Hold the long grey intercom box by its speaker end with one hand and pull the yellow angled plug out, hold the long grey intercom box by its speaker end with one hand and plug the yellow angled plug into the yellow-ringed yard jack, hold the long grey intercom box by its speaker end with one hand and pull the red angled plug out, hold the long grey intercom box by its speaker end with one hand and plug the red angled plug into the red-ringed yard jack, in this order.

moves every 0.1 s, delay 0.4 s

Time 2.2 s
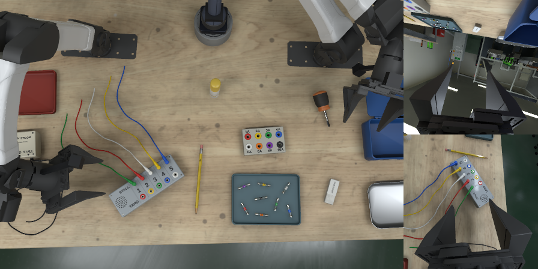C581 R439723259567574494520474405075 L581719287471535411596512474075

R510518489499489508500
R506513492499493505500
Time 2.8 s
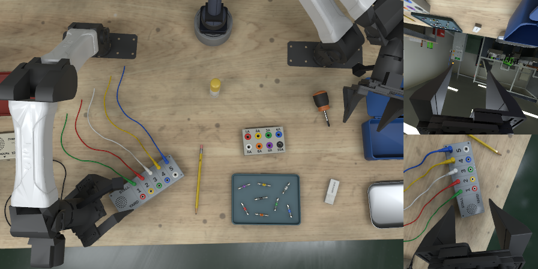C581 R448733250549586511553480418075 L581719287471535411596512474075

R499504500501499498500 L497498494501499500500
R499509500503498496500 L493495484503498501484
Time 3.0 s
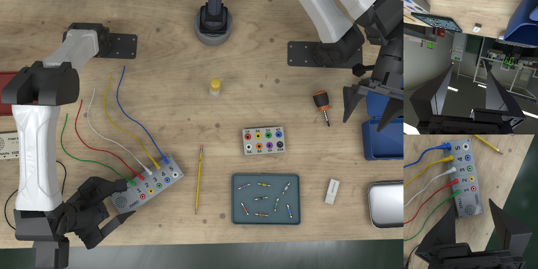C581 R449734250548587511554481418075 L581719287471535411596512474075

R499514500504497493500 L484494473506496502500
R500519500504497491500 L472494465508494503490
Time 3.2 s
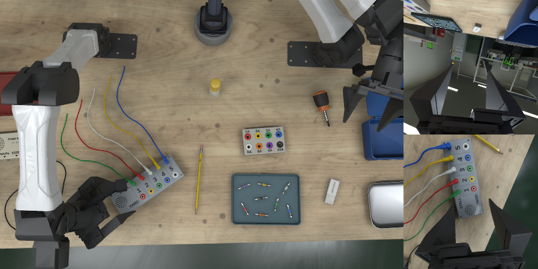C581 R449734250548587511554480418075 L581719287471535411596512474075

R500520500504498492500 L459496466509492504500
R500519500503499496500 L448497471509491504490
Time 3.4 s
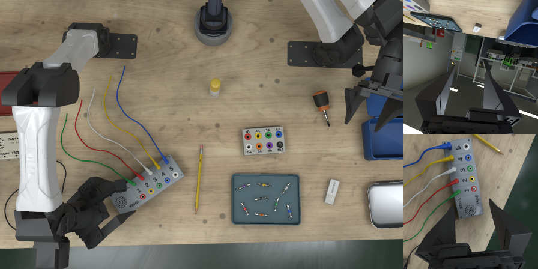C581 R449735250549586512555481419075 L580719286471536411596513474056

R499515500 L439500477510491505500
R499510499501500500500 L435501483510491505490
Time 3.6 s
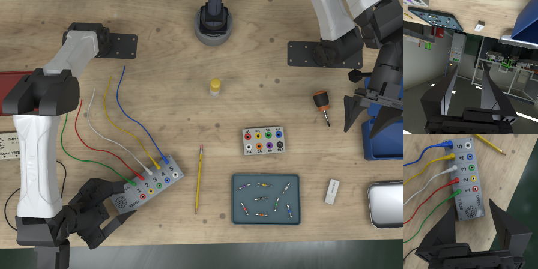C581 R448737250553583516555480419075 L576718281472540413596515477046

R499507501502502501500 L432502489511491505500
R497505505504505502500 L432503493510491504490
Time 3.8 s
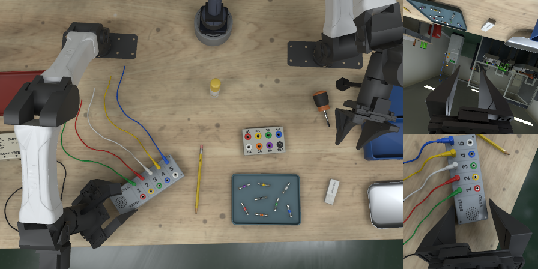C581 R448741250557580519555480419075 L568718275475545414597519482036

R496504509507510504500 L431505497510491504500
R493505512511513506500 L432507500511492504500
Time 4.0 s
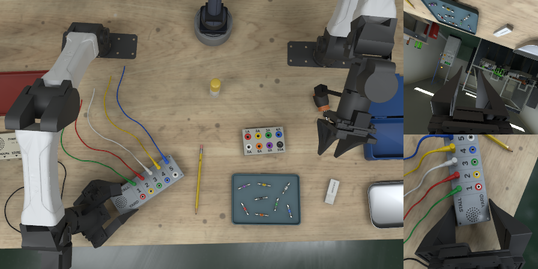C581 R448744250557580520555481419075 L556718271478551417597523489026

R492506515513514507500 L433509502511492504500
R491506516513513507500 L433510505512492504500
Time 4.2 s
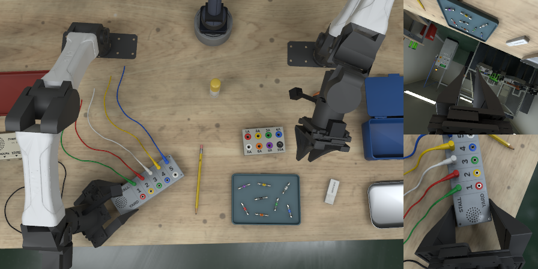C581 R448745250557580520554482418075 L544718269481556420596526496016

R492505514510509506500 L434510508512492504500
R494504510506504504460 L435509509512492504500
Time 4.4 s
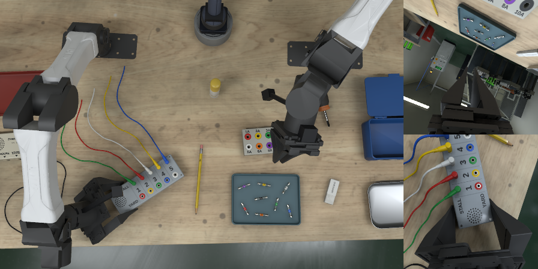C581 R448745251557580518548485413075 L531719268484561422596529503015

R496502507504501503460 L435511510511492504500
R497502506504500503460 L435514510512492504500
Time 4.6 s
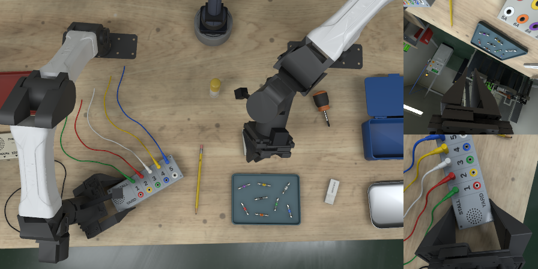C581 R447746253556580518540493408075 L518721269486566426594531510015

R494506504502499505490 L440515510511493504500
R489512501500498508490 L447513509510494503500
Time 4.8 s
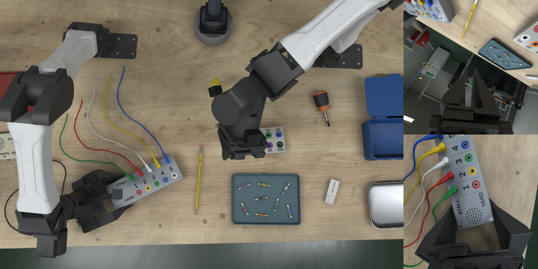C581 R446746254556581518534498406075 L506722270487571431593533517015

R481522497497496514490 L458512507508495502500
R472535492494495521500 L469511504506496502500
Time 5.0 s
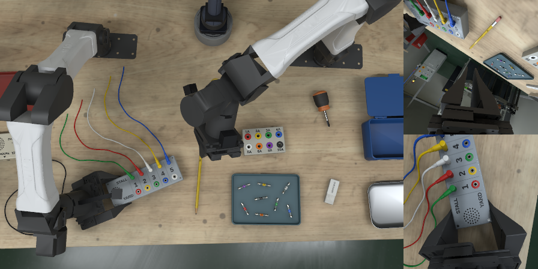C581 R446747255556581519534498406065 L494724272489576436591534524015

R468539491494494524500 L481509502504497501500
L490505501
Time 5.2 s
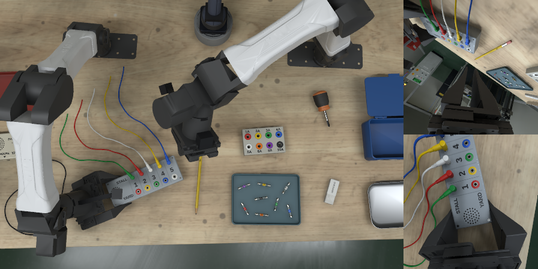C581 R446747255555581519534499406065 L482727273489580441589535531015

R468538491493495523500
hold
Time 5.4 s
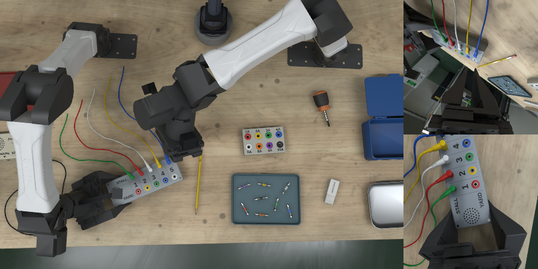C581 R445747254554582519535498406065 L475729274490582444587534535015

hold
R468539490494495523500 L500501500501500501500
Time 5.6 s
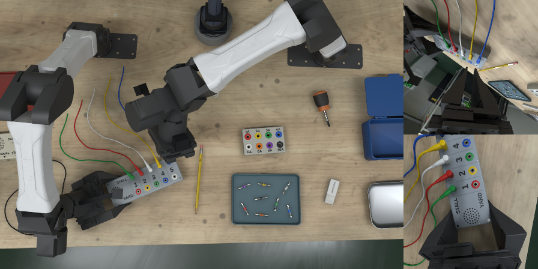C581 R445748254553583519535499406065 L472730274491583446586534537015

R462545487492494527500 L499505498502498501500
R457552483490493531500 L497509496503497500500
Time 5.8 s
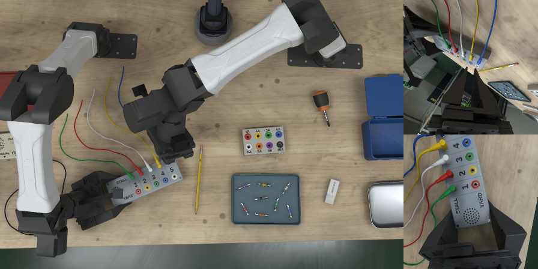C581 R445748254553583519535498406065 L471731274491583446586534538015

R456553483489493532500 L496512493503495500500
L496514493503495501500
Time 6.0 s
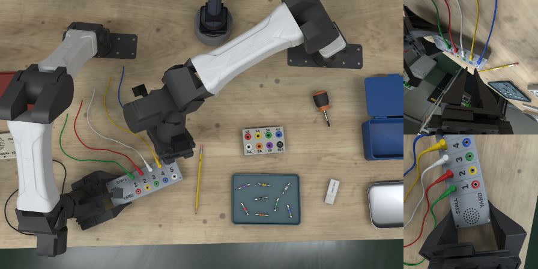C581 R445748254553583519535498406065 L471730274491583446586534538015

L496516494503495501500
R456551481 L496516495503496500500
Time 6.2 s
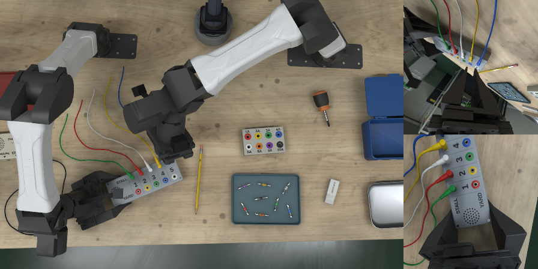C581 R445748254553583519535499406065 L471732274491584447586534539015

L495514496502497500500
L495512497
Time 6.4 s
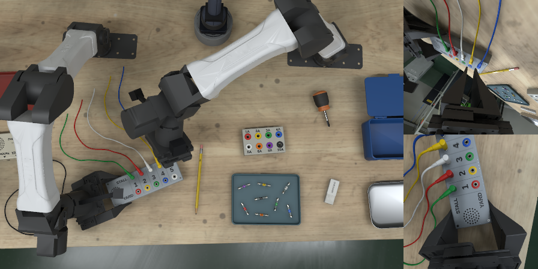C581 R445748255552583519536499407065 L470734272493585448584533543015

L496509497
L497505498
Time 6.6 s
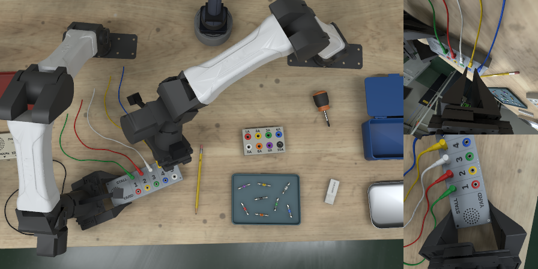C581 R445748255552583519536499407065 L470737271494586450583533546015

L498503499
hold
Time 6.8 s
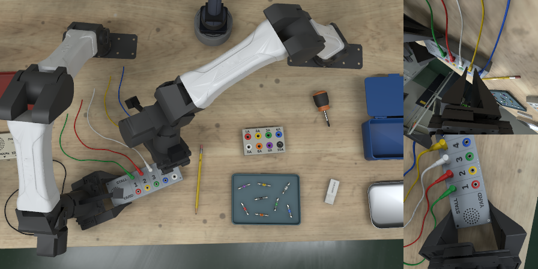C581 R445748255553583519535499407065 L469739271495587450582532547015

hold
hold
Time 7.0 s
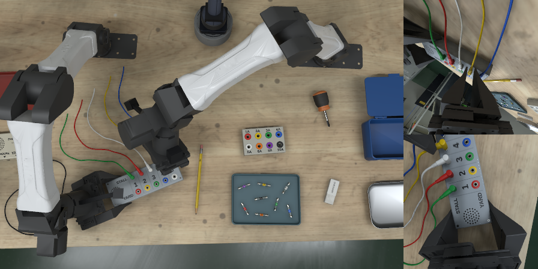C581 R445748255553583519535499407065 L468741270495587450582532547015

L500501499
L501501499500499501485
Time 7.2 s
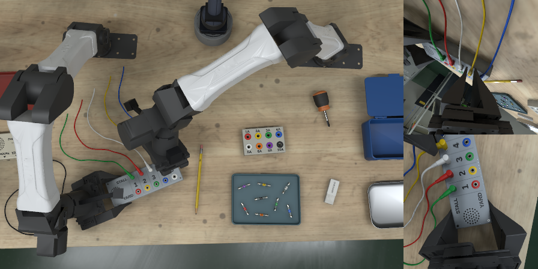C581 R445748255553583519535499407065 L468741270495587450582532547015

hold
L500500500
hold
L499499499
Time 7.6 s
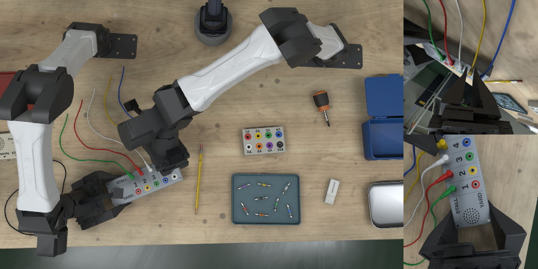C581 R445748255553583519535499406065 L468741270495587450582532548013

L493492494498499503500
L487484490495499506500
L485479489494499508500
L485479489
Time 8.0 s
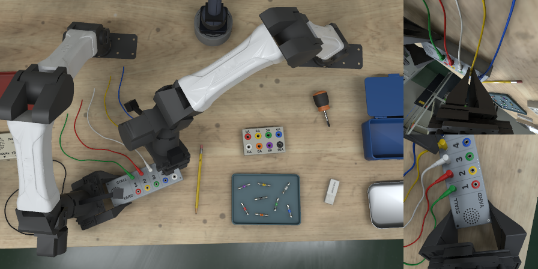C581 R445748255553583519535499406065 L468742270495587450582532548006

L489482493496499506500
L494486495497499503500
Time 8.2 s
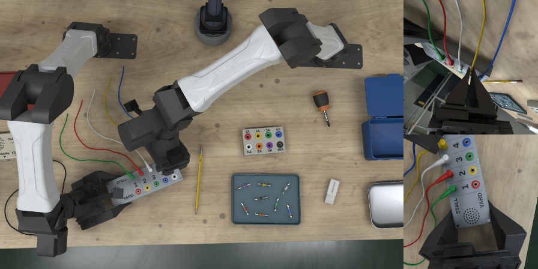C581 R445748255552583519535499406065 L468741270495587450582532548006

L497489497499499502500
L502490500501499500500
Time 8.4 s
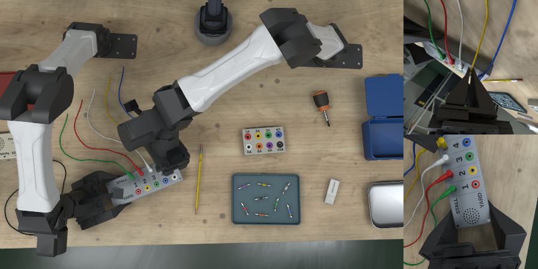C581 R445748255552583519535499406065 L468740270495587450582532548006

L502493502501500499500
L501496501
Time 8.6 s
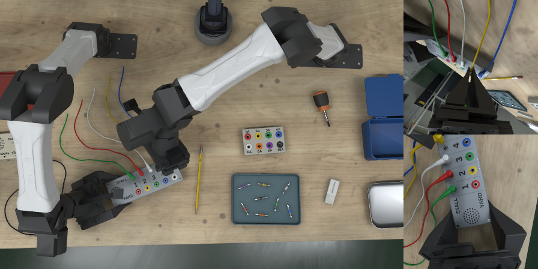C581 R445748255552583519535499406065 L468738270494586450582533548006

hold
hold
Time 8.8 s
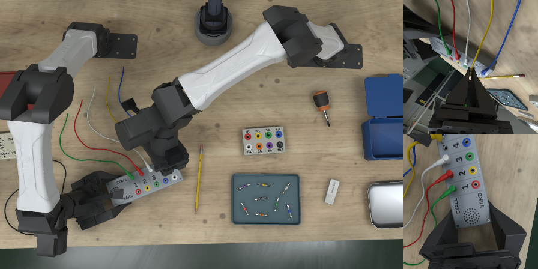C581 R445748255552583519535499406065 L468736269494586450581533548006

L498496496500506501500
L495492491500513501500
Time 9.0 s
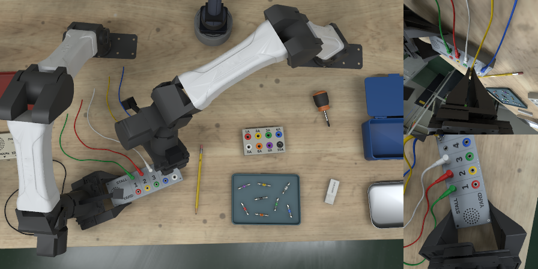C581 R445748255552583519535499406065 L468735270495587451582532548006

L493492485500520501500
L492494480499524502500
L492500479499526502500
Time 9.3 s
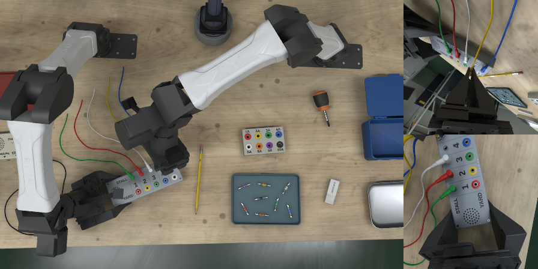C581 R445748255552583519535499406065 L468735270495587451582532548006

L492503480499526502500
L493505483500523502500
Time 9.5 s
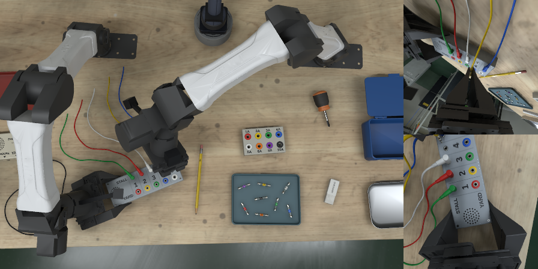C581 R445748255552583519535499406065 L467734268491587451585532542006

L494506487500519501500
L497507492499513501500
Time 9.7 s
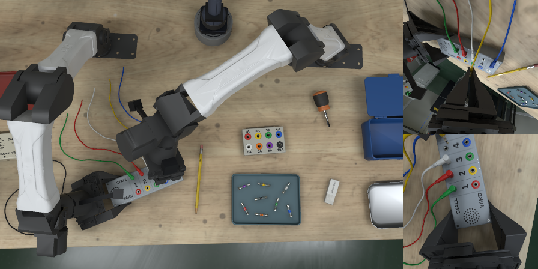C581 R445748255552583519535499406065 L466733265483587453590533529006

L498506495499509501500
hold
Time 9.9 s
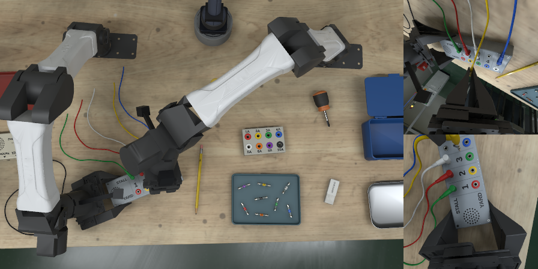C581 R445748255552583519535499406065 L465733261474586457593534513006

hold
hold
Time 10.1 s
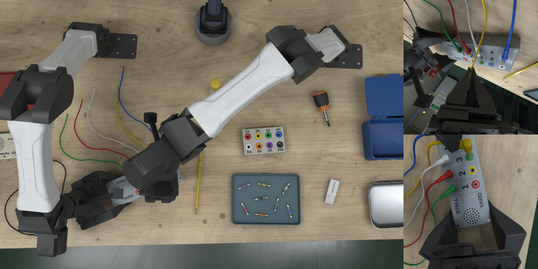C581 R445748255552583519535499406065 L464734259468586461594535501006

L497502502501501500500
L496504504502502501500
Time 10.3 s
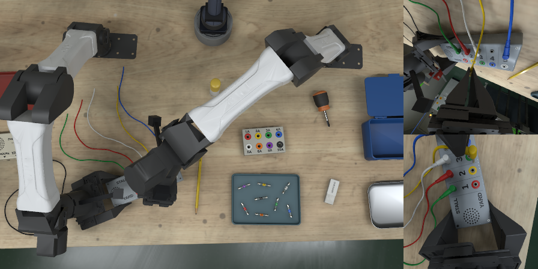C581 R445748255552583519535499406065 L463735258465586462593535495006

L498504502
L499505501
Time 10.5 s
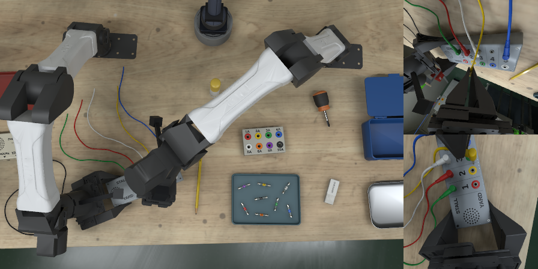C581 R445748255552583519535499406065 L463736258465586463593535493006

L500507500
L501510500500500499500
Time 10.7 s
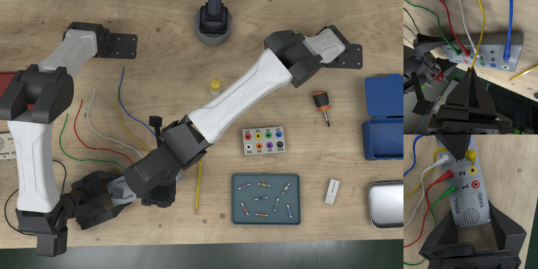C581 R445748255552583519535499406065 L463736258465586464593536493006

L504513501501500497500
L509518502503500495500
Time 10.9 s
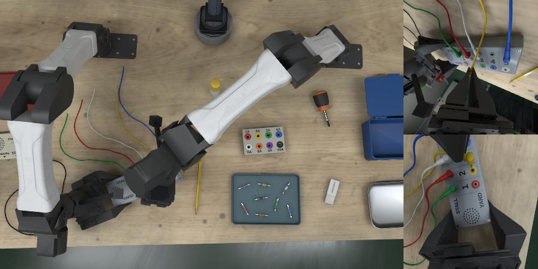C581 R445748255552583519535499406065 L463737258464586465593536493006

L516524507506499492500
L522530510507498489500
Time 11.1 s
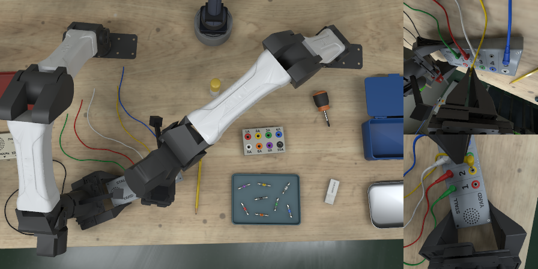C581 R445748255552583519535499406065 L463738258464586465593536493006

L526531514507499485500
L527531517506501483500
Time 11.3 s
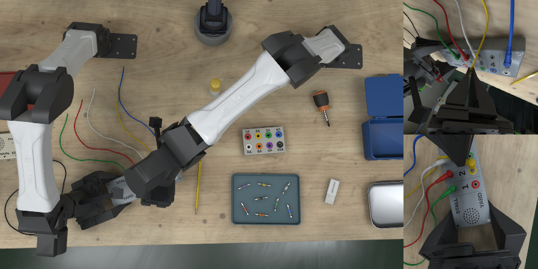C581 R445748255552583519535499406065 L463739258464586464593536493006

L518518512503501489500
L507508507501502495500
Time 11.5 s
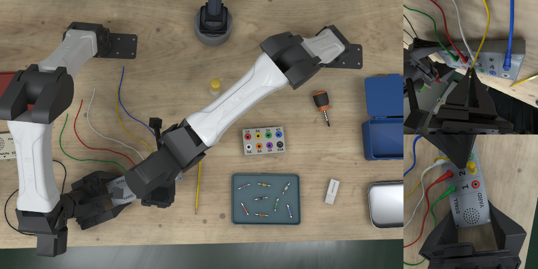C581 R445748255552583519535499406065 L463741258465587465593536494006

L502501504500502499500
L498496501499501501500
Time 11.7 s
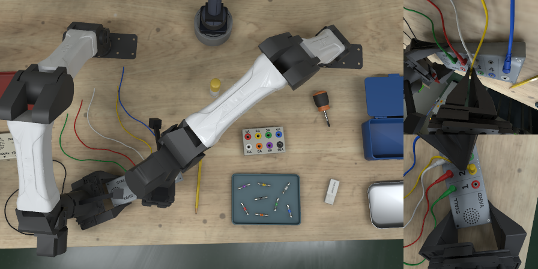C581 R445748255552583519535499406065 L463742258466587465594534495006

L497496500499501501500
L498497500499501501500
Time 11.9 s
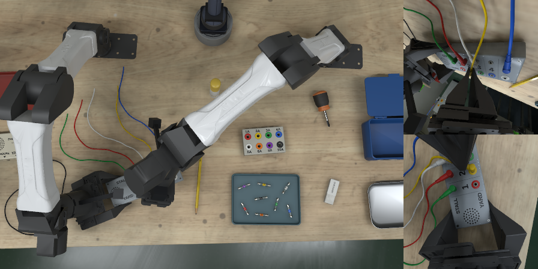C581 R445748255552583519535499406065 L463742258466587463594534494006

hold
hold
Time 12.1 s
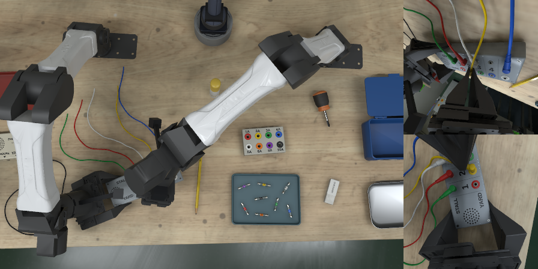C581 R445748255552583519535499406065 L462742259465586463593536493006

L500498500500501500510
L501498500500500500509
L503496501500498500500
L504493501500494501500
L504487503499482503500
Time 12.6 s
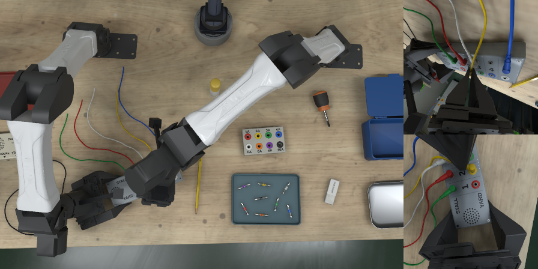C581 R445748255552583519535499406065 L462741258464586463593536493006

L503483506499471505500
L499484514498464507500
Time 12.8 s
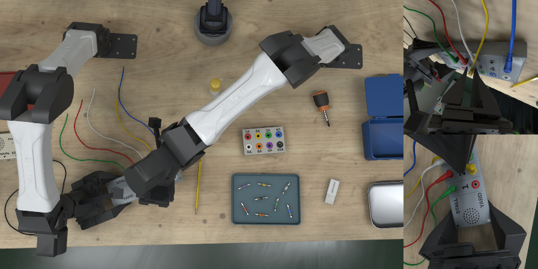C581 R445748255552583519535499406065 L462741258464586463593536493015

L494489519498463507500
L491496520498467506500
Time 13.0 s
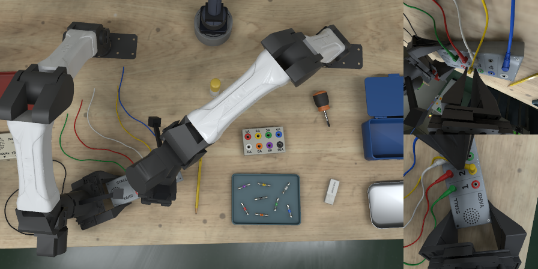C581 R445748255552583519535499406065 L463739259465585461593537498015

L491502517499471505500
L492506512499477504500
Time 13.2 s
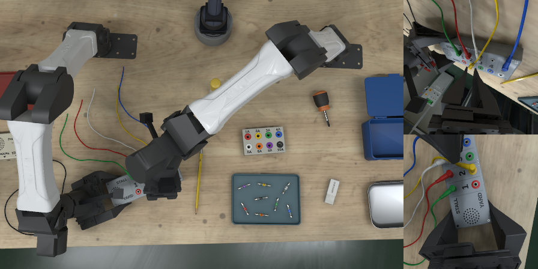C581 R445748255552583519535499406065 L463736260471584454590541517015

L494508506499482503500
L497506502499489502500
